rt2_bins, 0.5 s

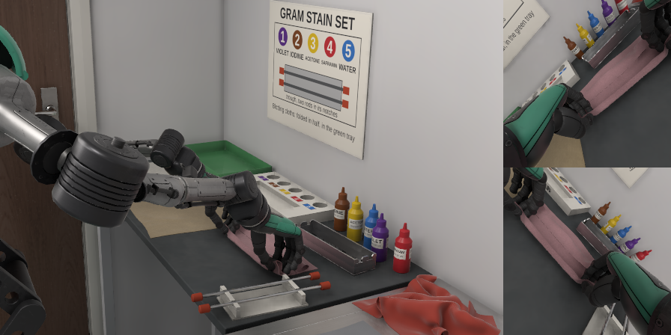R 529 -236 866, 6 2 -100, 95 32 6, 0, tips 16 46 119, 21 59 124, 4 58 123, -12 58 122, -27 60 109. L 522 -36 866, 7 0 -100, -99 13 -7, 0, tips 18 -46 120, 21 -60 125, 4 -59 124, -12 -57 122, -28 -59 109. Base. Camera -12 -1218 1422, 43 85 -31, 90 -45 1

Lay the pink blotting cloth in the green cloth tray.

0 127 128 128 128 128 128 255 128 131 126 128 125 127 128 125 127 128 124 128 128 124 128 127 128 128 128 128 128 255 128 125 127 128 131 127 128 131 128 128 131 128 128 131 128 128 128 128
